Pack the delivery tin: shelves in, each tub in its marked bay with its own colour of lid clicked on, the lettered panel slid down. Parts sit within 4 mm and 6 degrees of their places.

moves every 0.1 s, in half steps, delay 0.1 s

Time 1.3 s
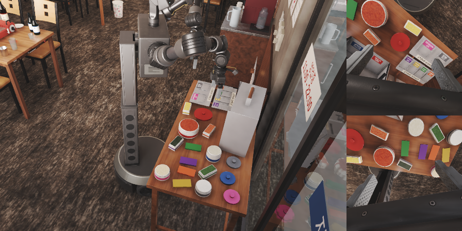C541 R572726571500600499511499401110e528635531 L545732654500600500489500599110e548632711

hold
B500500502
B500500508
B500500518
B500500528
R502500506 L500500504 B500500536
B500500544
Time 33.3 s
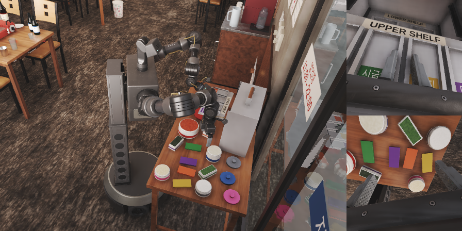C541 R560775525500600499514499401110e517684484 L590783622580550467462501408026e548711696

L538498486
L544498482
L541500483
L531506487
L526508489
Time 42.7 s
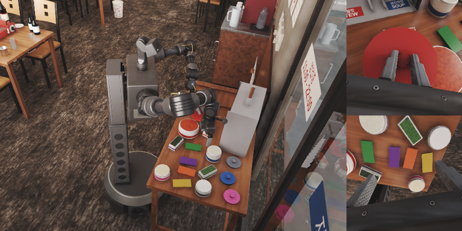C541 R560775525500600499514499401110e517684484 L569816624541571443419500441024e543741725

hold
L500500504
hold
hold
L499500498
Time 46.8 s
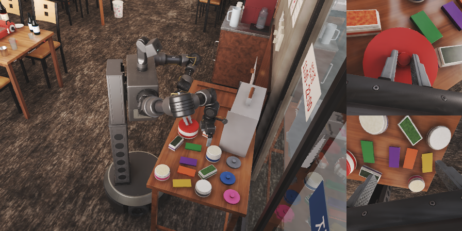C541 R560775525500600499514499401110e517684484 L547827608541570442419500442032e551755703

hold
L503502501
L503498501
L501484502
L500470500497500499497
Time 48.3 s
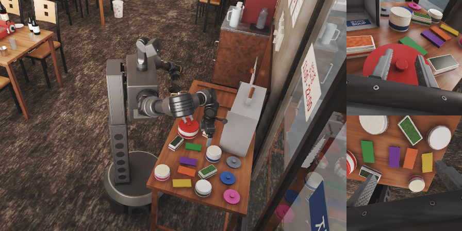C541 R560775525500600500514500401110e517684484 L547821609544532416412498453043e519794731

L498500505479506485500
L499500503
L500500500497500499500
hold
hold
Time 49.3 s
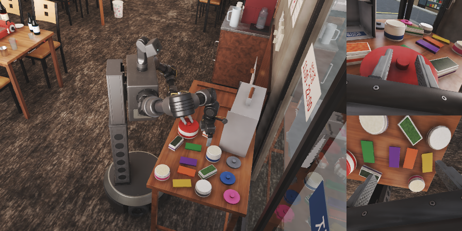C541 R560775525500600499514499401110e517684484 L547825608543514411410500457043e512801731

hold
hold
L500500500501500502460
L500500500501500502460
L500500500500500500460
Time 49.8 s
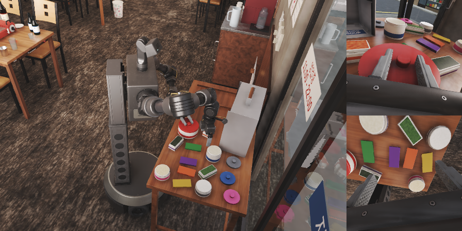C541 R560775525500600499514499401110e517684484 L547826607543514411410500457043e512801730

L500502500500500500464
hold
L500502500500500500500
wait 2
L503474503500498500500
L512444508500496500500
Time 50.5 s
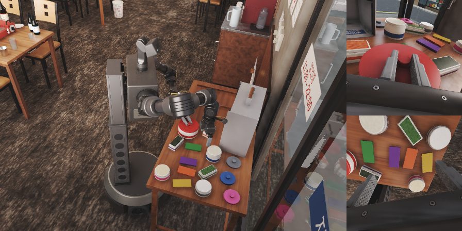C541 R560775525500600499514499401110e517684484 L547826607543514411410500457024e512801730

L533410517497492499500
L550398527497488497500e531446522
L559392532497486497500e533438523
L560396534497486497500e532434524
L557400533497486499500e529432518
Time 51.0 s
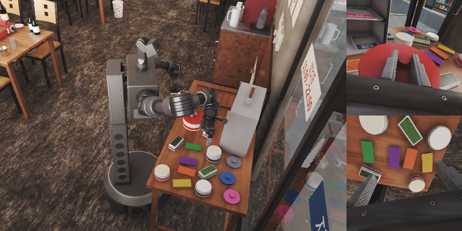C541 R560775525500600499514499401110e517684484 L555810612549515414413500450024e518791735

L557400533499484498500e529428518
L557398533499484498500e529420518
L559400532497486497500e527416517
L560400534497486497500e522410517
L558400534499484498500e519406514
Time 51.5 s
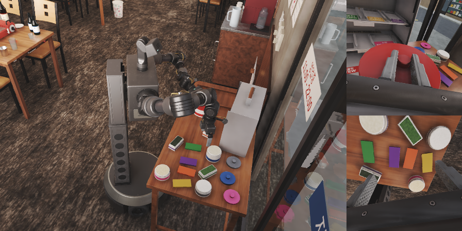C541 R560775525500600499514499401110e517684484 L572783621561515422421499439024e526770740

L556400535499484498500e515402509
L555400533498484496500e510400509
L558402534498484496500e506400504
L557404533497486499500
L552416532497486499500
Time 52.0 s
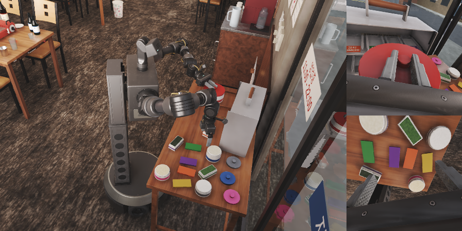C541 R560775525500600499514499401110e517684484 L585761629570514430429500429024e530744743

L547434530498486496500
L536468524499490498500
L530492520499492498500
L521524515499494498500
L515550509499494498500
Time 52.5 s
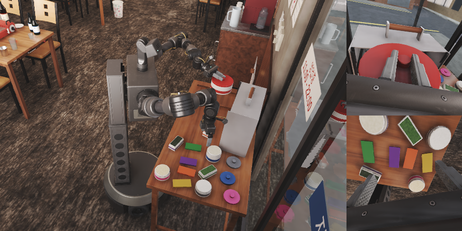C541 R560775525500600499514499401110e517684485 L599746636577514438438500422024e529733743

Re502500499 L507578506e503568501
L501596502e498582501
L496610502
L496612500
L496608502
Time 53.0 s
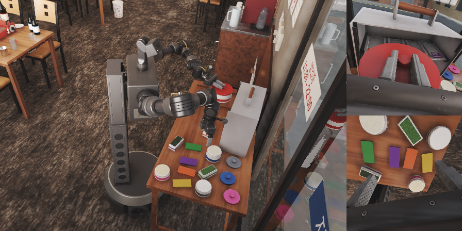C541 R560775525500600499514499401110e517684484 L601768637579514440440500420024e529752742

L496608500e488584486
L497606499
L497608497
L497610499
L496608500
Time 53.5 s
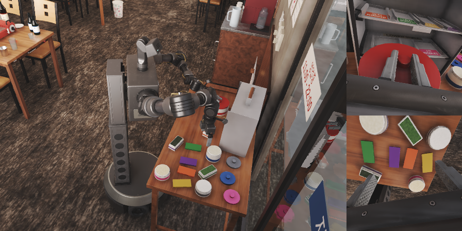C541 R560775525500600499514499401110e517684484 L601798637579514440440500420024e526775738

L496606502e487558473
L496598500
L497562499
L497520499
hold
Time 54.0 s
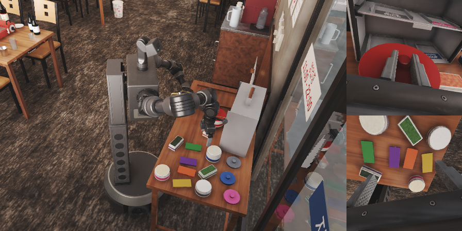C541 R561775525500600499514499401110e517684484 L601824637579514440439500420024e522790732

hold
hold
hold
L526496489
L554496478500502500500
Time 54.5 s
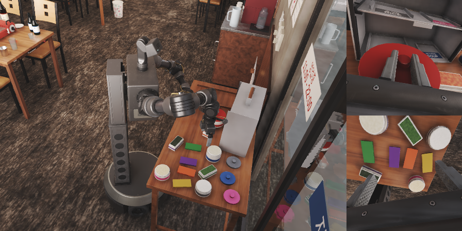C541 R560775525500600499514499401110e517684484 L601824637579514440440500420024e522789732

L570494471
L571498473
L569496473500498500500
L567494474
L568492471
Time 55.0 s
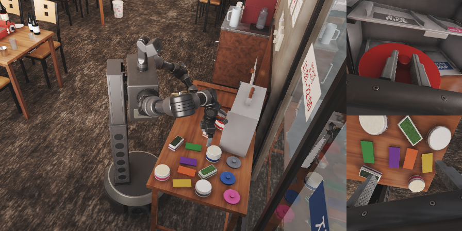C541 R561775525500600499514499401110e517684484 L619825630578515440439500421024e531789721

L568494471
L568494471
L569494473
L565494475
L558496478
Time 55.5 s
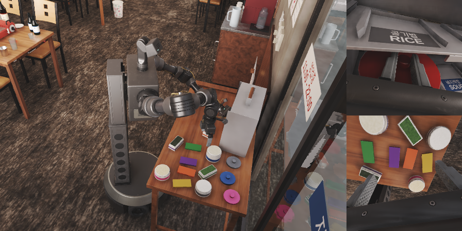C541 R561775525500600499514499401110e517684484 L637825623578515440439500421024e539788705

L545496483
L530498488
L515498494
L504500498500500500516
hold
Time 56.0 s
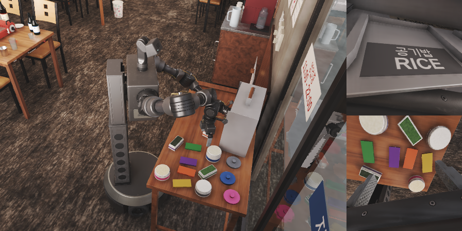C541 R560775525500600499514499401110e517684484 L646825619579515440439500421024e542788691

hold
hold
hold
L498500501
L493498505
L469496524
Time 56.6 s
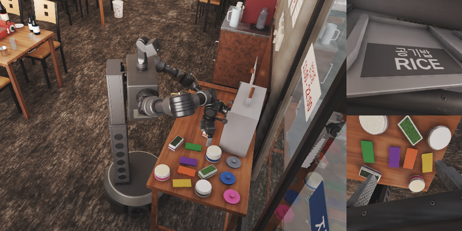C541 R560775525500600499514499401110e517684484 L646825619579515440439500421040e543788691

L439498547
L420498562e467494613
L412498565
L414496564
L420498557
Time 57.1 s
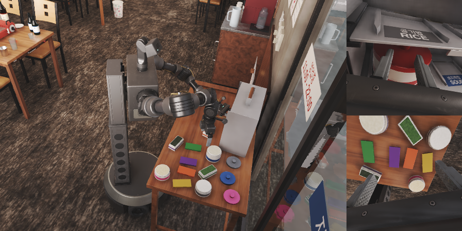C541 R560775525500600499514499401110e517684484 L631824631579515440440500420040e537787713

L448498537
L479498513
L498500501
hold
hold
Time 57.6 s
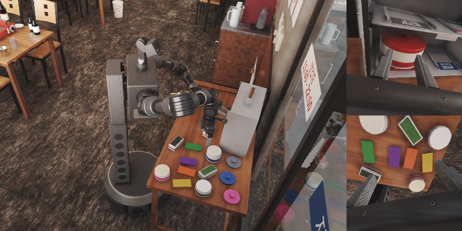C541 R560775525500600499514499401110e517684484 L620824639579515440439500421040e530786725

hold
hold
L501500502
hold
hold
hold
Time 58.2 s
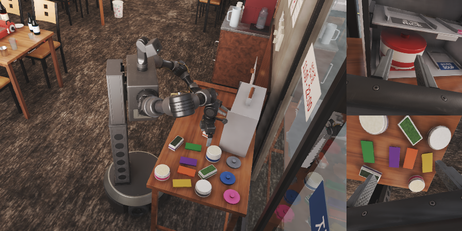C541 R560775525500600499514499401110e517684484 L620824639578515440439500421040e530786725

R509498485505486496460
R517494469510472492460
R522494458512464488460
R521496457512464486460
R520496459509464485460
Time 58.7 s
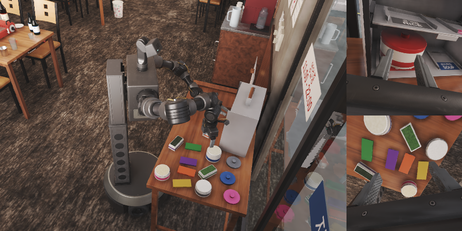C541 R564774519506600507533505406082e512688478 L620824639578515440439500421040e530786725

R521496461507464486472
R519498462506464484500
R519502462506464484500
R516504461506466482500
R516504461503466481500
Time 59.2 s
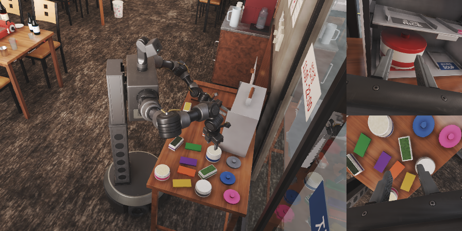C541 R569774508515597517562504422046e504699468 L620824639578515440439500421040e530786725

R514506462503466481500
R515506463501466482500
R515510463500464480500
R515512463500466478500e474536480
R513514464498466479500e475534482
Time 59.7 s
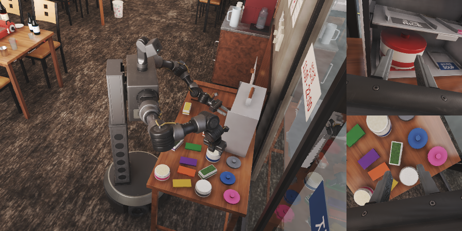C541 R572776498524594525583494444046e497711461 L620824639578515440439500421040e530786725

R511512465497466477500e479538485
R512516467495466478500e482550484 L498500501
R513518469495468478500e483548485
R513520469493468479500
R512520471493468479500
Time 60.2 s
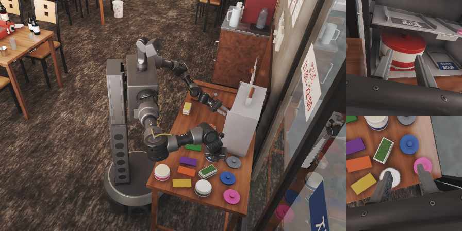C541 R575780489534589532592475471046e492722457 L620824639578515440439500421040e530786725

R511520474493468477500
R511522474491468478500
R511524474491470478500
R512526476491470478500
R512526478489470479500
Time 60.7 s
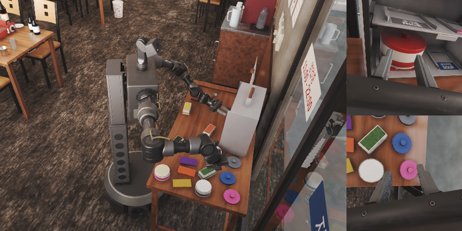C541 R578786482541584536590456500046e488724456 L620824639578515440439500421040e530786725

R513526479488470477500
R514528481488470477500
R513526484487472479500
R507516491490482487500
R503506497
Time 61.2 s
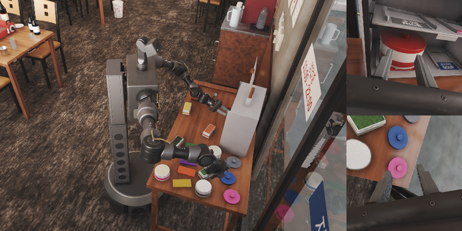C541 R582793477546580538577442528046e487725455 L620824639578515440439500421040e530786725

hold
hold
R505510496494488492500
R511524489489476483500
R514532486487470479500
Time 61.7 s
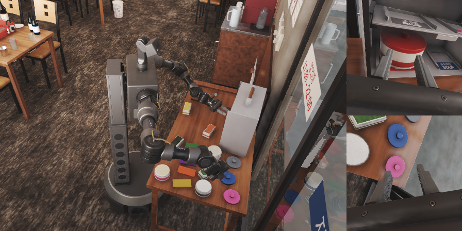C541 R582795477547579539572440535046e487725455 L620824639578515440439500421040e530786725

R514530488485470480500
R513528490484472478500
R512528493484472478500
R513530495483472479500
R516530496483472479500
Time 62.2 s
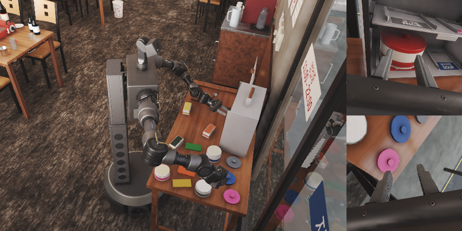C541 R585802474551576541550435558046e490729455 L620824639578515440439500421040e530786725

R516530496483472479500
R516528498481472480500
R516528498481472480500
R516528498481472480500
R517526499481472480500
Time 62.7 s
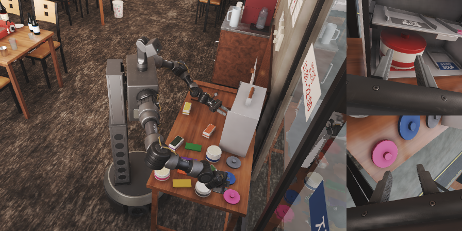C541 R590810473553573542518441579046e493735455 L620824639578515440439500421040e530786725

R518526501479472481500
R516524502479474481500
R516524502479474481500
R516522502479472481500
R517522504479472481500
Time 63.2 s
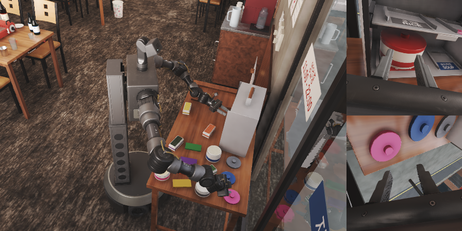C541 R594817473555572542488457589046e497742455 L620824639578515440439500421040e530786725

R519520503479474481500
R519520505479474481500
R519518505477474481500
R519518505478474483500
R519518503478474483500
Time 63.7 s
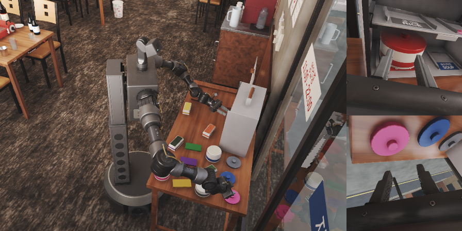C541 R599822474557571542461479589046e500750456 L620824639578515440439500421040e530786725

R519520505478474483500
R518530508481478486500
R519538509486482488500
R520554511492490492500
R519562514
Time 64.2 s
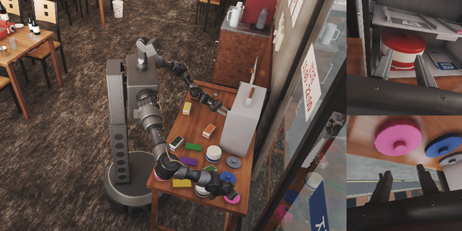C541 R604830475557571542442499581046e505758459 L620824639578515440439500421040e530786725

R511544511
R503516503
hold
hold
hold
